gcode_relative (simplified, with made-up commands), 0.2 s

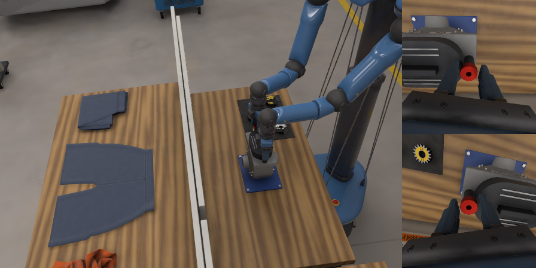R 519 -121 239, 0 -1 -100, 16 99 -1, 38. L 610 34 238, 0 0 -100, 65 76 0, 38. Base. Camera 1453 851 1582, -37 -59 -72, -80 59 -7

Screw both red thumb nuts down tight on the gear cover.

T1 G91 G1 X-0.7 Y-0.6 Z-0.7 A0.0 B0.0 C22.9 S38.2
T2 G91 G1 X0.0 Y0.0 Z0.6 A0.0 B0.0 C22.9 S37.8
